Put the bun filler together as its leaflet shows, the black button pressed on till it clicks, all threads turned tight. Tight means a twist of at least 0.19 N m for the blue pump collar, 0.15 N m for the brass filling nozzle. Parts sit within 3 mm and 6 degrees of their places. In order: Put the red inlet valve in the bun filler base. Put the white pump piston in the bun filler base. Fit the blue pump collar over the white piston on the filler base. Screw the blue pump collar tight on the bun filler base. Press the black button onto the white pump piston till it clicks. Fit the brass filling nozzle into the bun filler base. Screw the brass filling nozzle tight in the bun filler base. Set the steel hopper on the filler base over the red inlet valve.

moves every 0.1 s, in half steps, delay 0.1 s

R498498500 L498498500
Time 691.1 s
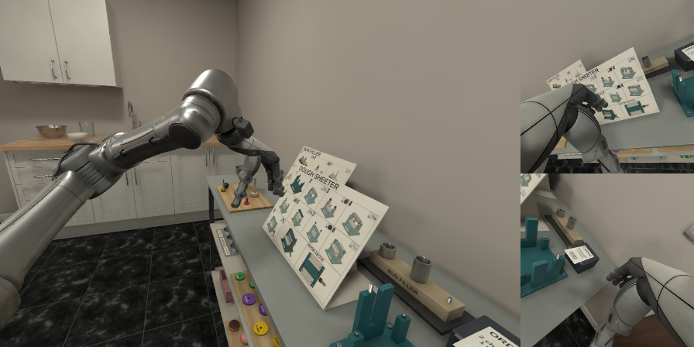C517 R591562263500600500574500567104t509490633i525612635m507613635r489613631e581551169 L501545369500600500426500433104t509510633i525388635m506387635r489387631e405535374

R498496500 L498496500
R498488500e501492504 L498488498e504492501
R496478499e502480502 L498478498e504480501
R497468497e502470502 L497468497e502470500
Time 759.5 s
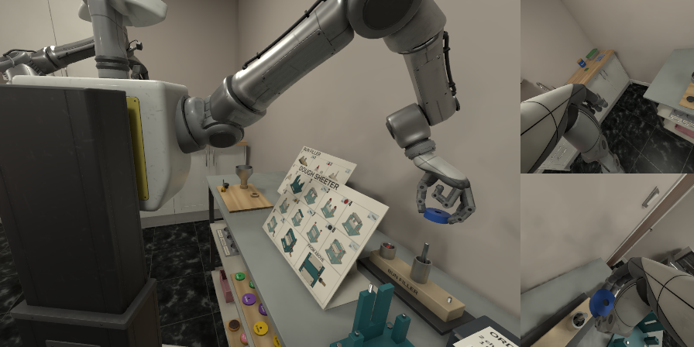C517 R611555378500600500564500424045t513519634i526580636m507581635r489547560e542453352 L365487531500600500492500400104t509510633i525388635m507387635r489387631e291477469

R496530501t501518497
R498550502t501518497
R500560500t501518497
R498560498t501518497e532526522
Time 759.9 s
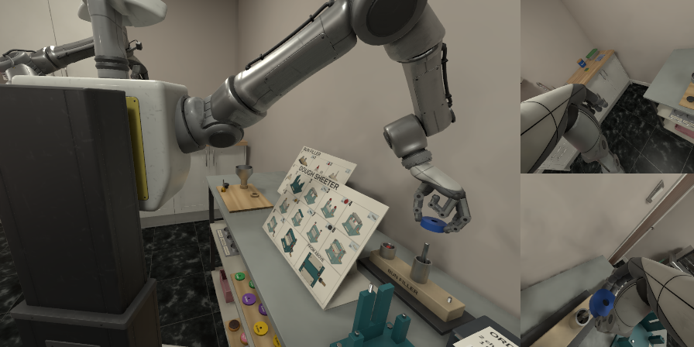C517 R611564379500600500565500424045t513519634i526580636m507581635r489547560e545455355 L365487531500600500492500400104t509510633i525388635m507387635r489387631e291477469

R497554497t501518497e529526519
R497540497t501518497
R497526497t501518497
R497512497t501518497
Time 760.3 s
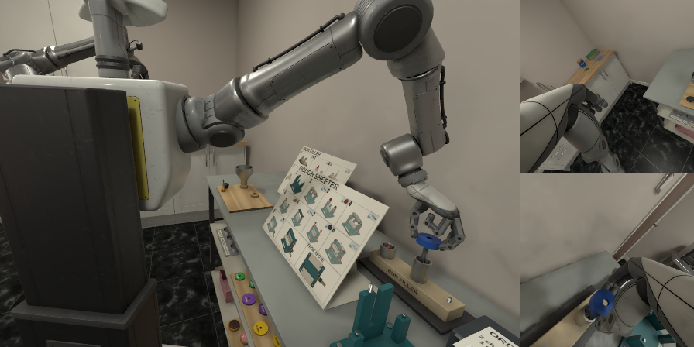C517 R611575379500600500565500424045t513519634i526580636m507581635r489547560e551459359 L365487531500600500492500400104t509510633i525388635m507387635r489387631e291477469

Rt501518497
R498498498t501518497
Rt501518497
Rt501518497
R498500500t501518497
R500502500t501518497
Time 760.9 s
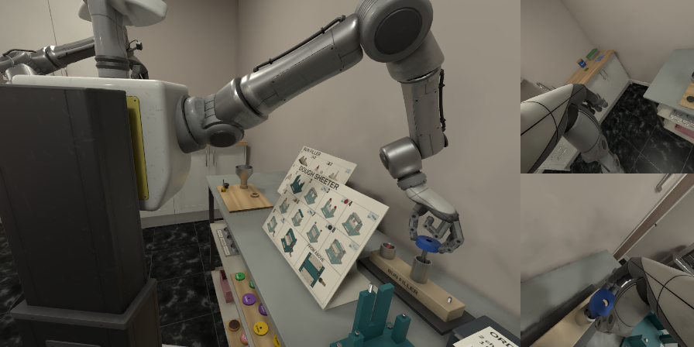C517 R611576379500600500564500424045t513519634i526580636m507581635r489547560e552460360 L365487531500600500492500400104t509510633i525388635m507387635r489387631e291477469

R500504498t501518497
R498506498t501518497
R498508498t501518497
R498510498t501518497
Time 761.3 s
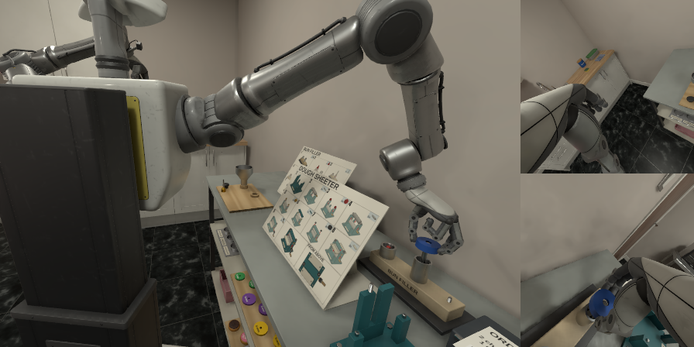C517 R611577379500600500564500424045t513519634i526580636m507581635r489547560e552461361 L365487531500600500492500400104t509510633i525388635m507387635r489387631e291477469

R498510498t501518497
R497508497t501518497
R497508497t501518497i499491498
R497510497t501518497
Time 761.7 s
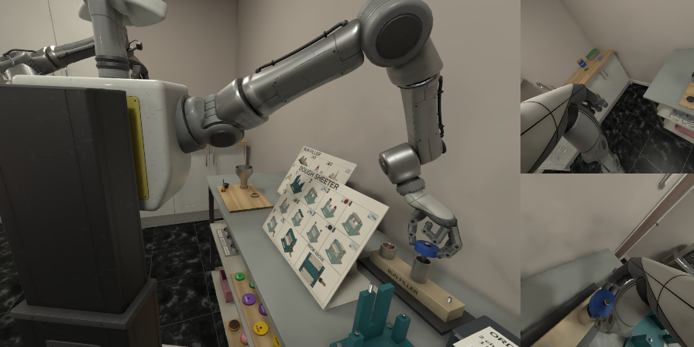C517 R611580379500600500564500424045t513519634i526580636m507581635r489547560e554462362 L365487531500600500492500400104t509510633i525388635m507387635r489387631e291477469

R498510498t501518497
R498508498t501518497
R498508498t501518497
R497510497t501518497
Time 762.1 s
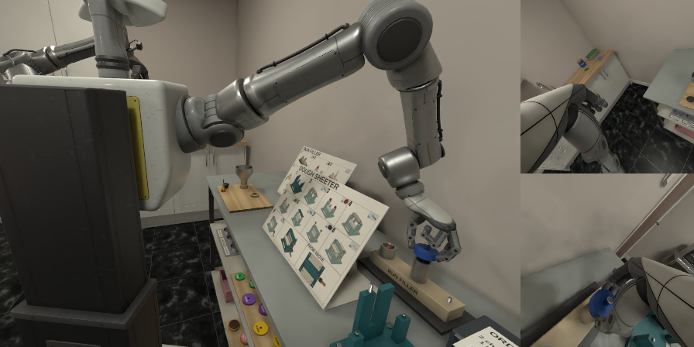C517 R611582379500600500564500424045t513519634i526580635m507580635r489547560e555463364 L365487531500600500492500400104t509510633i525388635m507387635r489387631e291477469

R497510497t501518497
R498510500t501518497
R498510498t501518497
R498508498t501518497
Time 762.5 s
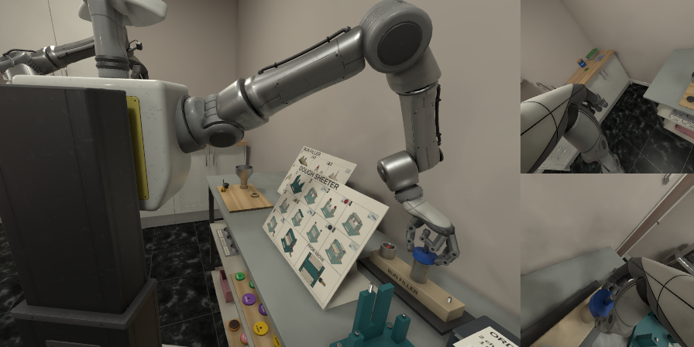C517 R611585379500600500565500424045t513519634i526580635m507580635r489547560e556464365 L365487531500600500492500400104t509510633i525388635m507387635r489387631e291477469

R498508500500500500500t501518497
R496508499t501518497
R498506498t501518497
R498502498t501518497
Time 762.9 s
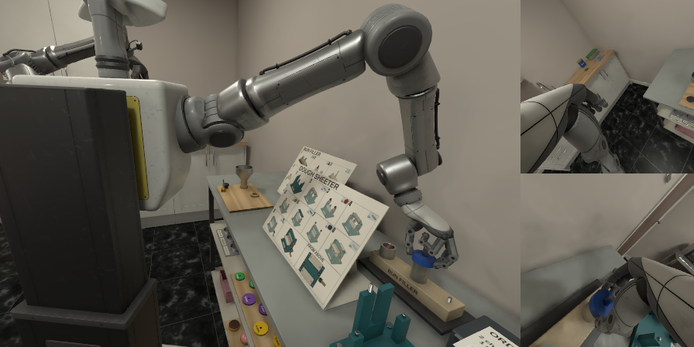C517 R611587378500600500565500424045t513519634i526580635m507580635r489547560e557465367 L365487531500600500492500400104t509510633i525388635m507387635r489387631e291477469

Rt501518497
Rt501518497
Rt501518497
R498500500500524500500t501518497
R498500498500566500500t501518497e520528521
R498500498500594500500t501518497
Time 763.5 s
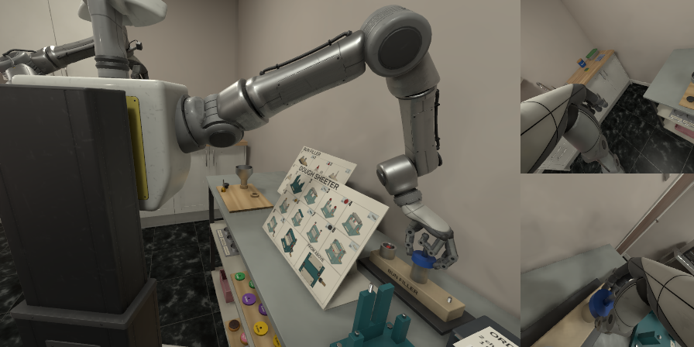C517 R611587378500600500559500419045t513519634i526580635m507580635r489547560e558466368 L365487531500600500492500400104t509510633i525388635m506387635r489387631e291477469

R498500500500604500500t501519497
R498500500500606500500t501519497
R498500500500608500500t501519497
R497500497502608500500t501518497
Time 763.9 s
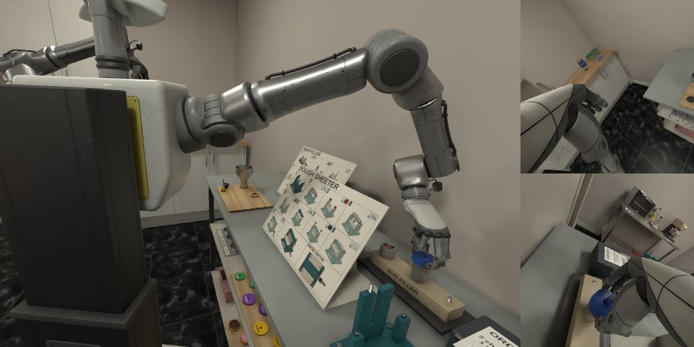C517 R611588378500600500490500401045t513519634i526580635m507580635r489547560e563474376 L365487531500600500492500400104t509510633i525388635m507387635r489387631e291477469

R498500498502606500500t501518497
R498498500500606500500t501518497
R498500500500606500500t501518496
R498500500502606500500t501518497
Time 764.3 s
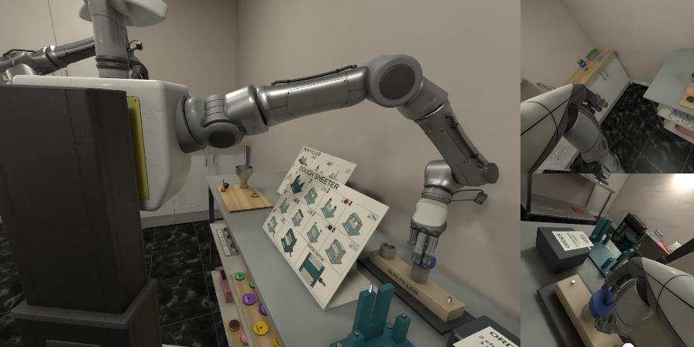C517 R611588379500600499422499438045t513519634i526580635m507580635r489547560e567482383 L365487531500600500492500400104t509510633i525388635m507387635r489387631e291477469

R498500500502606498500t501518497
R498500500500606498500t501518497
R498498500500606498500t501518497
R498498500502606498500t501518497
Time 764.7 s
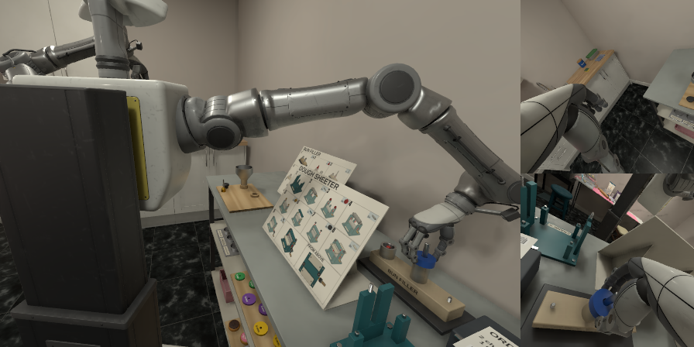C517 R611588379500600499401500512045t513519634i526580635m507580635r489547560e569487384 L365487531500600500492500400104t509510633i525388635m507387635r489387631e291477469

R498500500502606498500t501518497
R498500500500606498500t501519497
R498498500500606498500t501518497
R498498500500606498500t501518497e483448486
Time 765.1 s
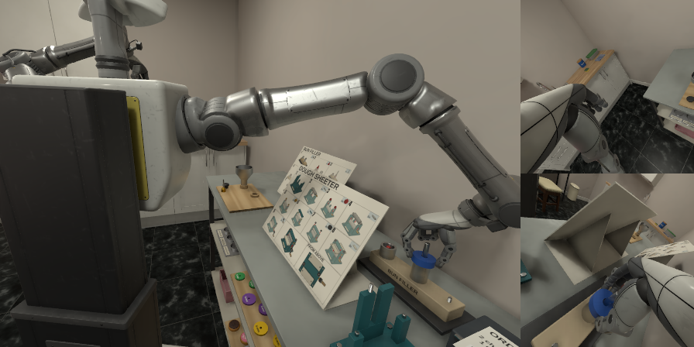C517 R611588379499600500439500579045t513519634i526580635m507580635r489547560e567483381 L365487531500600500492500400104t509510633i525388635m507387635r489387631e291477469

R500498500500606498500t501519496
R500498500500604498500t501519497
R500498500501606496500t501519497
R498498500500582498500t502519497
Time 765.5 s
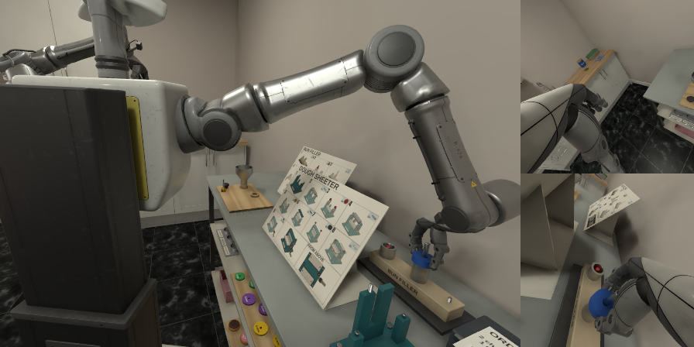C517 R611588379499600500514500599045t513519634i526579635m507580635r489547560e563471378 L365487531500600500492500400104t509510633i525388635m507387635r489387631e291477469

R496498499498540500500t502519497
Rt502519497m500493498
Rt502519496
R498498500t502519496
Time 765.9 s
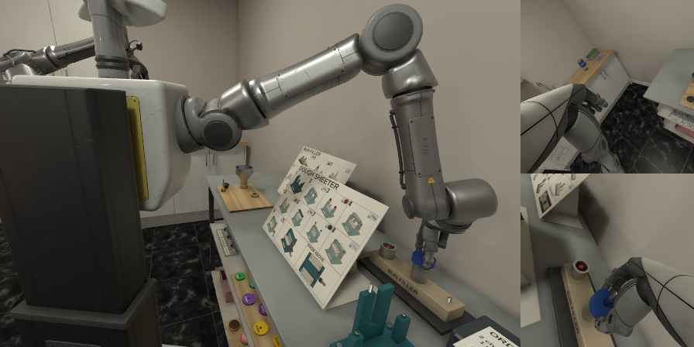C517 R611588379500600500550500586045t513519634i526580635m507580635r489547560e559465376 L365487531500600500492500400104t509510633i525388635m507387635r489387631e291477469

Rt501509498i499496499m500496499
R498498500500494500500t500500501i500499500m500499500
R498498500500492500500t500499500i500501500m500501500
R498498498500492500500
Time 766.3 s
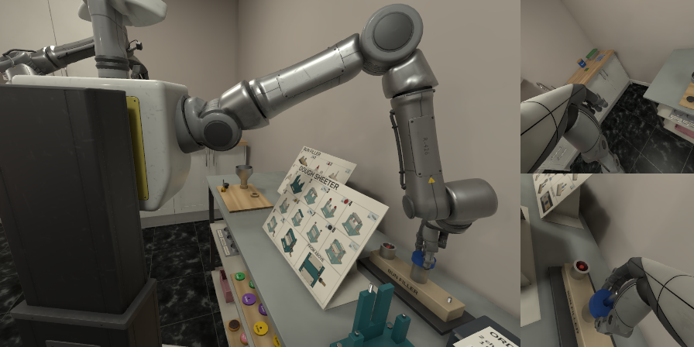C517 R611588379500600500548500588046t513518634i526580635m507580635r489547560e559465376 L365487531500600500492500400104t509510633i525388635m507387635r489387631e291477469

R498498498500472498500t500500499i500501500m500502500
R500498500500434498500i500501500
R498498500500408500500t499496500i500505500m500505500
R497500497500398502500i500506500m500505500r500498505
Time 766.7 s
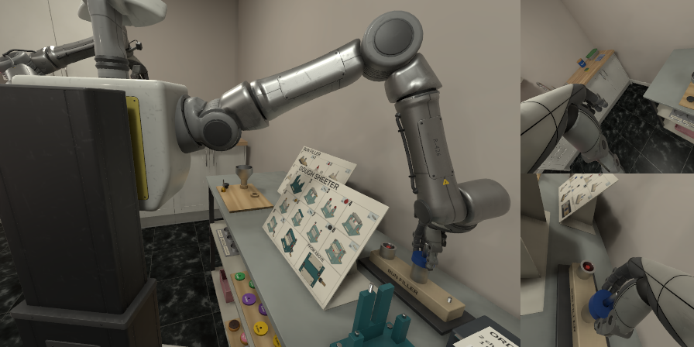C517 R611588379501600500525500597050t513516634i526581635m507582635r489547560e561468377 L365487531500600500492500400104t509510633i525388635m507387635r489387631e291477469

R497500497502398502500r500497507
R497498497502398502500t500501500m500502500r500497507
R497498497500398502500t500501500r500499506
R497498497500396500500
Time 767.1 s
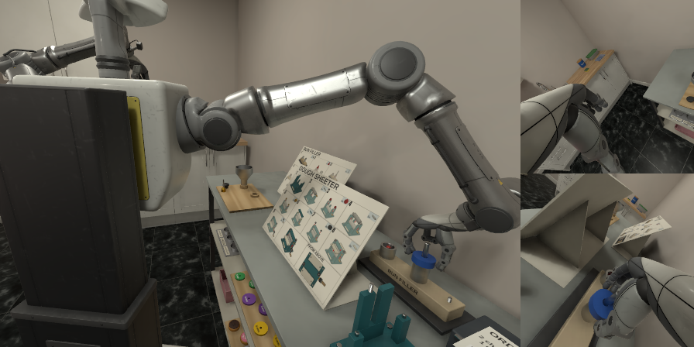C517 R611588379501600500452500588058t512513634i526587635m507587635r489544567e567480380 L365487531500600500492500400104t509510633i525388635m507387635r489387631e291477469

R498498498500396500500r500500503
R498498500500398502500
R498496500500398502500
R500496500500398500500
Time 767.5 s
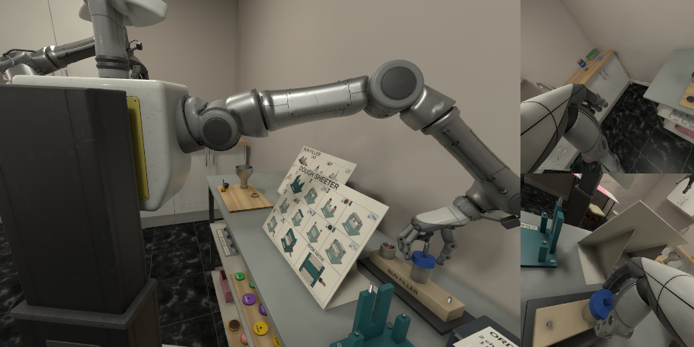C517 R611588379500600500404500530057t512513634i526587635m507587635r489543571e569487382 L365487531500600500492500400104t509510633i525388635m507387635r489387631e291477469

R500496498500398500500
R498496498500398500500
R498496498498398500500
R500498500498396500500
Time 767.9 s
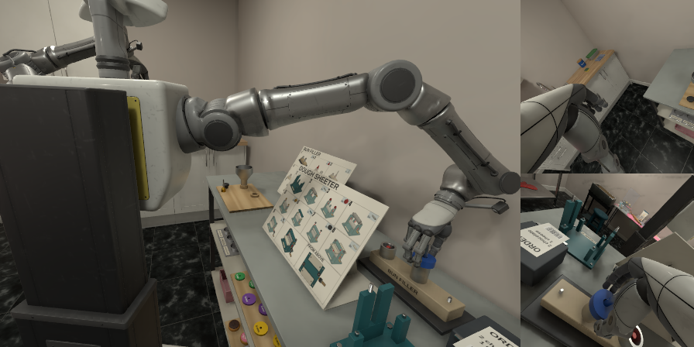C517 R611588378500600501410500456057t512513634i526587635m507587635r489543571e568484383 L365487531500600500492500400104t509510633i525388635m507387635r489387631e291477469

R500496500500396500500
R500496500500398500500
R500496500500398500500e482460479
R500498502500396500500
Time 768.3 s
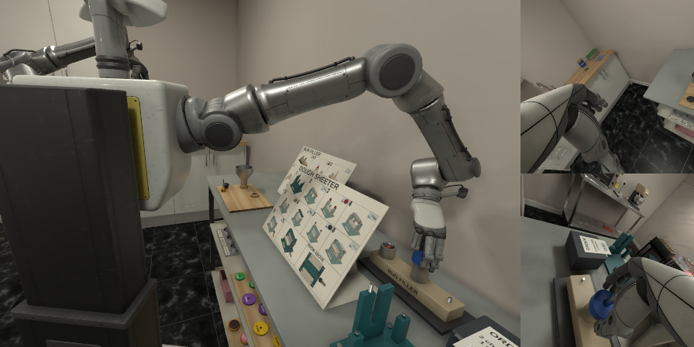C517 R611588378500600500465500406057t513514634i526587635m507587635r489543571e565475382 L365487531500600500492500400104t509510633i525388635m507387635r489387631e291477469

R498498502500398498500
R498496500500398498500
R498496502500398500500
R498498502500398500500e478466481
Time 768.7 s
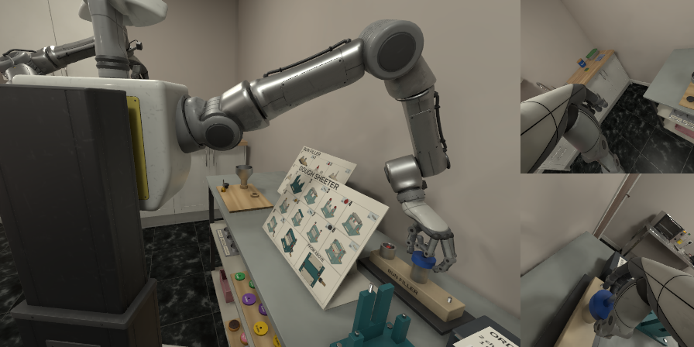C517 R611588378500600500540500408057t513514634i526587635m507587635r489543571e560466377 L365487531500600500492500400104t509510633i525388635m507387635r489387631e291477469

R496498501502420500500
R496498501502460500500
hold
hold
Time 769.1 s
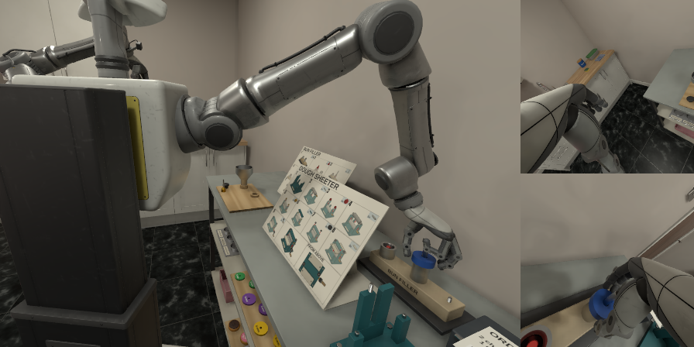C517 R611588378499600500582500443057t513514634i526587635m507587635r489543571e557460374 L365487531500600500492500400104t509510633i525388635m507387635r489387631e291477469

hold
hold
R497496497500504500500t500502500i500498500m500498500
R497496497500506500500t501505500i500495500m500495500
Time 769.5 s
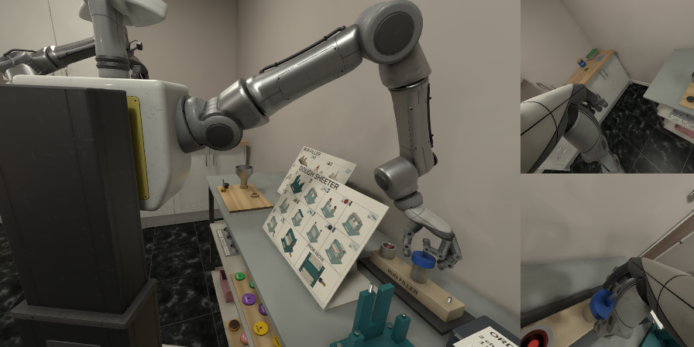C517 R611588379500600500583500443057t513514634i526587635m507587635r489543571e557460374 L365487531500600500492500400104t509510633i525388635m507387635r489387631e291477469

R498498498500506498500
R498498498500508498500t501505500i500495500m500495500
R498498500500510500500t500501500i499500500m500500501
R498498500500520500500t501511499i499496500m500496499r500500499
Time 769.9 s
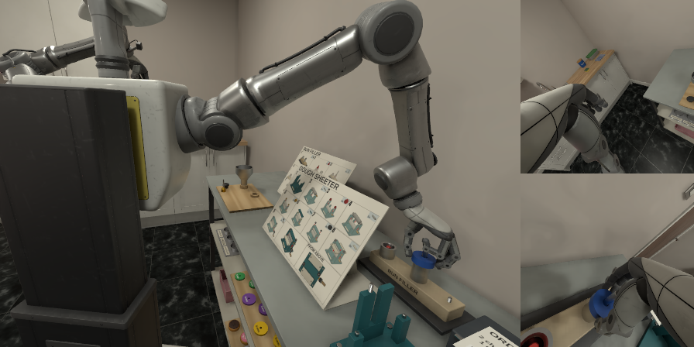C517 R611588378500600500580500439049t513517634i526582635m507582635r489543571e557461375 L365487531500600500492500400104t509510633i525388635m507387635r489387631e291477469

R498498498500554500500t502524495i499489498m500490497r500500497
R499498496500590500500t503533491i499484497m499485495
R498500498500606500500t502527493i499487497m499489496r500500497
R498500498500610500500t502524495i498488498m500489498r500500497
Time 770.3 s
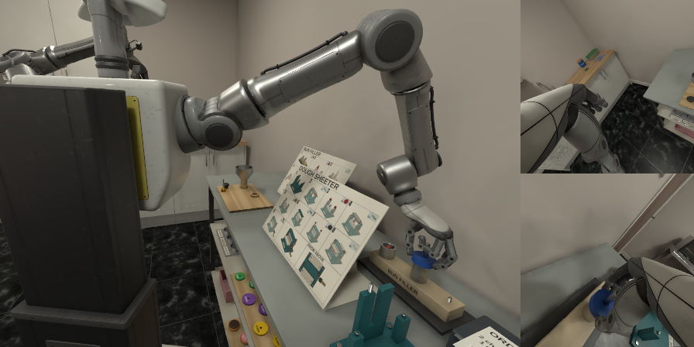C517 R611588378500600500551500414044t514520634i526580635m507580635r489544569e559464377 L365487531500600500492500400104t509510633i525388635m506387635r489387631e291477469

R498498498500612500500t501519496i499490498m500491498r500500497
R497498497500610500500t501514498i499492499m500493499r500500497
R497500497500610500500t500510498i499494499m500495499r500501497
R497500497500610500500t500508499i499496499m500497499r500501497
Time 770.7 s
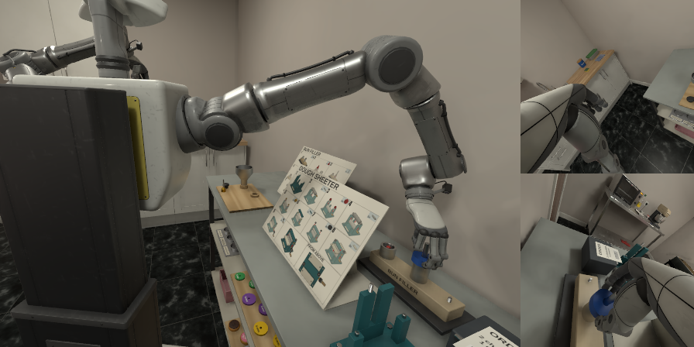C517 R611588379500600500472500404044t514520634i526581635m507581635r489544565e564474381 L365487531500600500492500400104t509510633i525388635m507387635r489387631e291477469

R497500497502612500500t500506500i499497500m500498500
R496500499502610500500t500506500r500501499
R498498500500610500500t500509499
R498500500500610500500t500508498
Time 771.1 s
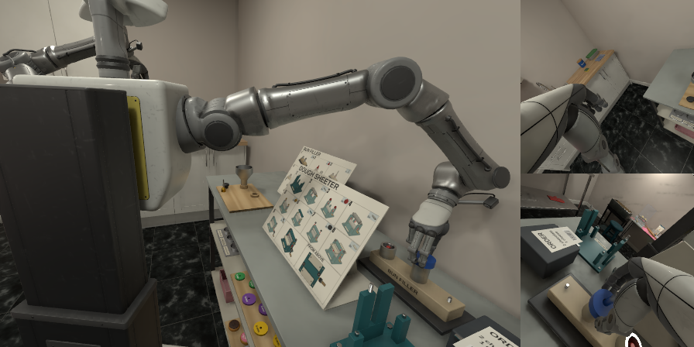C517 R611588379500600500411500455046t513518634i526581635m507581635r489545562e568484384 L365487531500600500492500400104t509510633i525388635m507387635r489387631e291477469

R498500500502610498500t500507499
R496500499502610498500t500505499i499497499m500498499r500500501
R497498497500612498500t500507499i499496499
R498498498500612498500t500509499m500498499
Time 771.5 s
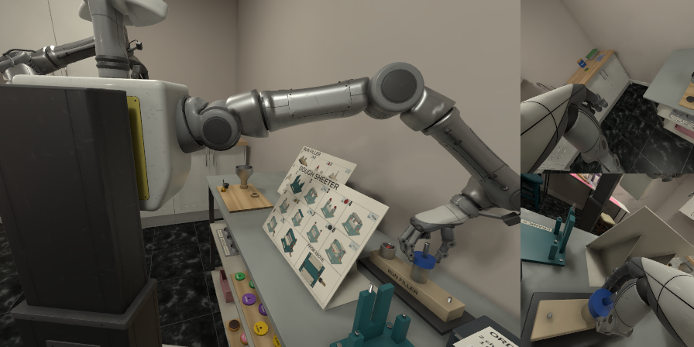C517 R611588379500600500406500534046t513518634i526581636m507580635r489545562e569487382 L365487531500600500492500400104t509510633i525388635m507387635r489387631e291477469

R498498498502612498500t501513498i499495499m500497499r500500499
R497498497502610498500t501515498i499494499m500496499r500501498
R497498497500612500500t501515498e478444487
R497498497500612500500t501515498r500501498
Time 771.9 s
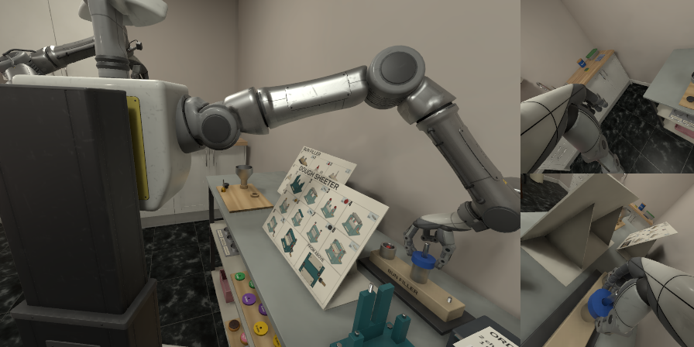C517 R611588379500600500461500592045t513519634i525580635m507580635r489546562e566479380 L365487531500600500492500400104t509510633i525388635m507387635r489387631e291477469

R498498500500612498500t501514498
R496498499500604498500t501513498
R494498499500564500500t501512499i500495500m500498500
R494498499500524502500t501511499i500496500
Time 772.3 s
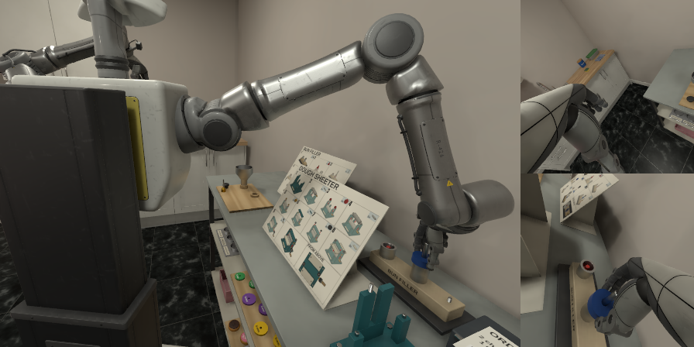C517 R612588379501600500540500592045t513518634i525580635m507579635r489546560e561467377 L365487531500600500492500400104t509510633i525388635m507387635r489387631e291477469

Rt500510499
Rt500508499i499496499m500499500
Rt500505500i499498500r500500501
R496500501500496498500t500502500i500499500r500500501
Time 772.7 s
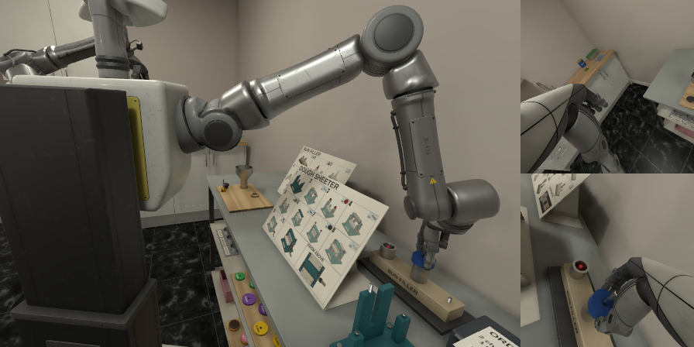C517 R612588378500600500550500587045t513519634i526580636m507580635r489546560e560465376 L365487531500600500492500400104t509510633i525388635m507387635r489387631e291477469

R496500501500486498500t500500499i501500500m500500499r500500499
R498498502500452500500t500500499i500501500m500501500r500500499
R498498500500418500500
R497500497500400500500t500501500i500502500m500502500
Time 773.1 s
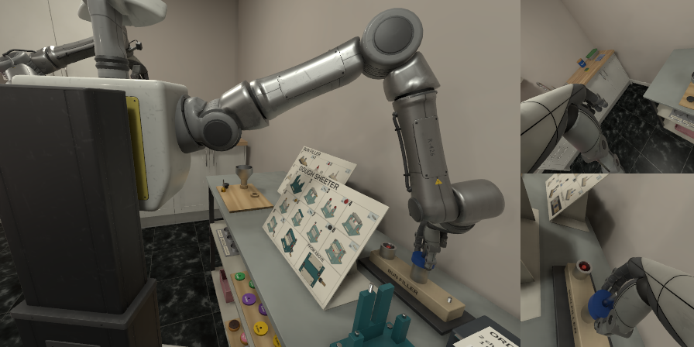C517 R611588379501600500535500594048t513516634i526581636m507580635r489546560e561467377 L365487531500600500492500400104t509510633i525388635m507387635r489387631e291477469

R497502497500396502500t500499500i500504500m500504500
R495500497500396502500t499496501i500506500m500506500r500499503
R495498497500396502500t499496500m500505500r500499506
R495498497500398500500t500499500r500499507
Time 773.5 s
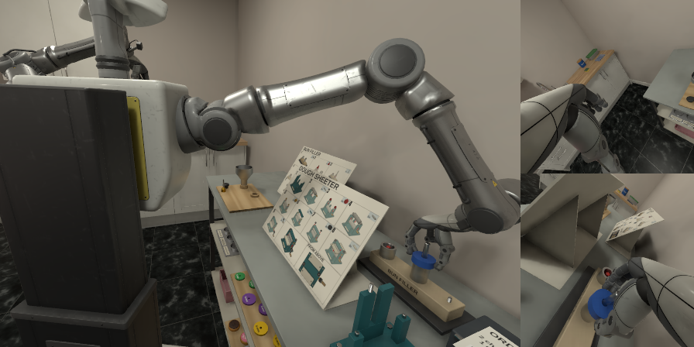C517 R611588379501600500462500592054t513514634i526585636m507584635r489546560e566479380 L365487531500600500492500400104t509510633i525388635m507387635r489387631e291477469

R497498495500398500500r500499506
R499498496500396502500t500502500r500499505
R498498498500396502500r500498504
R498498498500396500500
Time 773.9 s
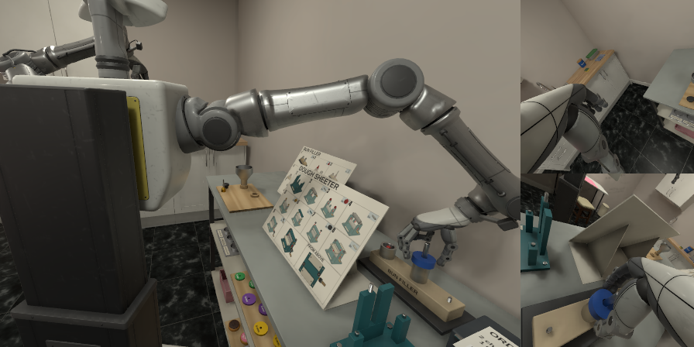C517 R611588379500600501409500540058t512513634i526588636m507587635r489545569e569487382 L365487531500600500492500400104t509510633i525388635m507387635r489387631e291477469

R498496498498398500500
R497496497498396500500
R498496498498396500500
R498496498500396500500
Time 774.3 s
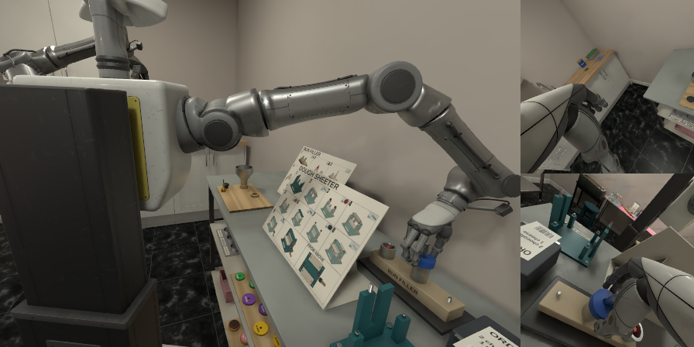C517 R611588379500600501406500466057t513514634i526588636m507587635r489543571e568485383 L365487531500600500492500400104t509510633i525388635m507387635r489387631e291477469

R500498498500396500500
R500498498498396500500
R500496498498396500500e482460479
R498496500500396500500
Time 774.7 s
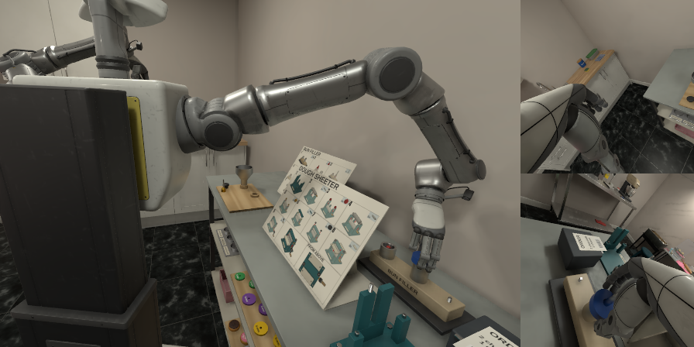C517 R611588378500600500456500410057t513514634i526588636m507587635r489543571e565476382 L365487531500600500492500400104t509510633i525388635m507387635r489387631e291477469

R498496500500396500500
R498496498498398500500
R500498500500398498500
R500498502502396498500
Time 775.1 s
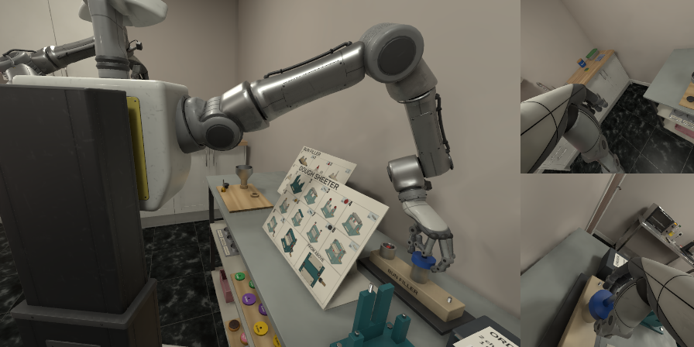C517 R611588378499600499530500405057t513514634i526588636m507587635r489543571e561467377 L365487531500600500492500400104t509510633i525388635m507387635r489387631e291477469

R496496499500402500500
R494496499500440500500e487482487
R496498499500478500500
hold
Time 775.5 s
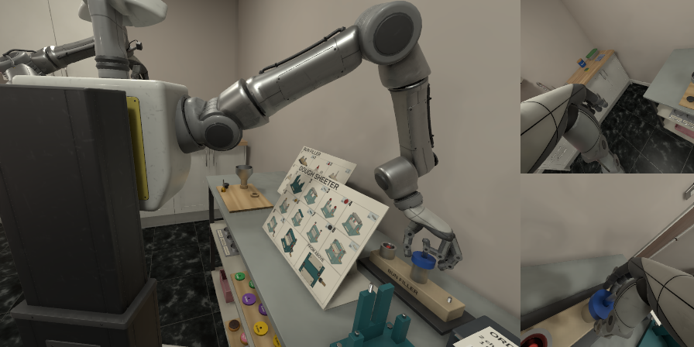C517 R611588378500600500581500442057t513514634i526588636m507587635r489543571e557461375 L365487531500600500492500400104t509510633i525388635m507387635r489387631e291477469

hold
hold
hold
R497496497500504500500t501503500i500497500m500497500
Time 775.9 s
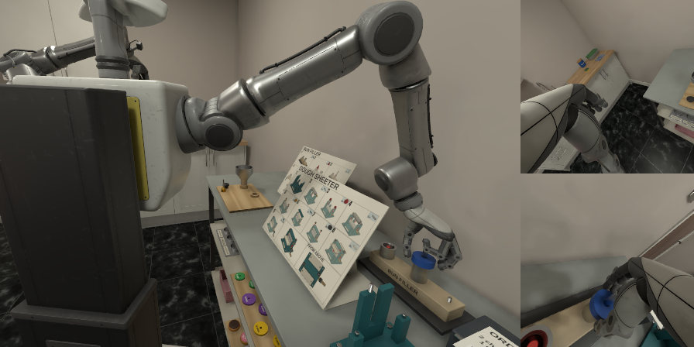C517 R611588379500600499582500443057t513514634i526588636m507587635r489543571e557461374 L365487531500600500492500400104t509510633i525388635m507387635r489387631e291477469

R497498497500506500500t501505500i500495500m500495500
R498498500500506500500m500495500
R500498500500508500500t501504500i500495500m500496500
R498498498502510498500t500504500i500498500m500499500
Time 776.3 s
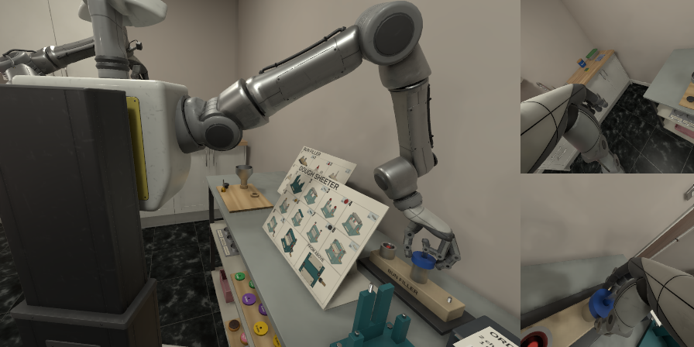C517 R611588378499600499580500441050t513517634i526583636m507583635r489543571e557461374 L365487531500600500492500400104t509510633i525388635m507387635r489387631e291477469

R498498498500518498500t501518497i499492498m500493498r500501498
R498498498500554500500t503530493i499487497m499487496r500500497
R498498498500590500500t502530492r500500497
R498498498500608500500t502527494i499487498m500488497r500500497
